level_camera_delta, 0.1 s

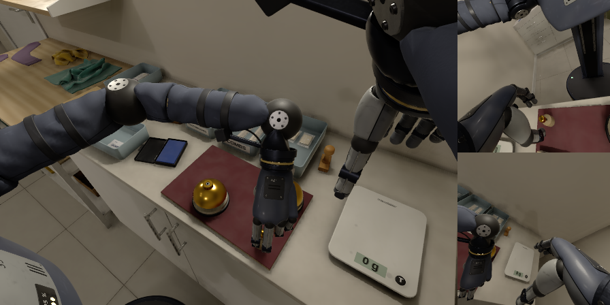R 149 204 184, 0 100 0, 71 0 70, 96, tips 15 -12 123, 21 106 124, 4 106 125, -13 107 122, -28 104 102. L 45 454 228, 0 100 0, 16 0 99, 52, tips 15 -13 124, 24 -80 125, 6 -80 125, -10 -40 66, -21 -39 60. Camera 1409, -4 72 70, 100 5 0

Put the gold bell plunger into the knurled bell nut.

R500500500500500500500 L501503500500500500500t500500500i500500500m500499500r500500499l500500500
